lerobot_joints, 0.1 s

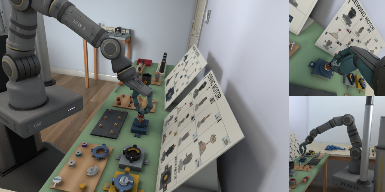R joints -2 13 14 106 -19 25 23, 532 121 78, 0 1 -100, 99 11 0, 8, tips 10 30 103, 21 50 105, 4 52 105. Torso joints 327. Base. Camera 813 -361 411, -44 78 -45, 84 53 9
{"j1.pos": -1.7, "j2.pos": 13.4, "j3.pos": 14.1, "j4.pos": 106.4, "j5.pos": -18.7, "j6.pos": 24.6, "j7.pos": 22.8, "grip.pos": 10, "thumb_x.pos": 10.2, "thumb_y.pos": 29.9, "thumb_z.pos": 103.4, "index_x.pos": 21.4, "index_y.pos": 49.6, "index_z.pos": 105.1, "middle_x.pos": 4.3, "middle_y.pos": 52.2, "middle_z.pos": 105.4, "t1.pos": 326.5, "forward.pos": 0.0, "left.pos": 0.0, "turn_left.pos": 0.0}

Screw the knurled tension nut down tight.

{"j1.pos": -1.7, "j2.pos": 13.6, "j3.pos": 14.0, "j4.pos": 105.9, "j5.pos": -18.9, "j6.pos": 25.4, "j7.pos": 22.7, "grip.pos": 0, "thumb_x.pos": 15.2, "thumb_y.pos": 38.8, "thumb_z.pos": 100.4, "index_x.pos": 19.4, "index_y.pos": 43.7, "index_z.pos": 103.1, "middle_x.pos": 4.3, "middle_y.pos": 46.2, "middle_z.pos": 102.4, "t1.pos": 326.5, "forward.pos": 0.0, "left.pos": 0.1, "turn_left.pos": 0.0}
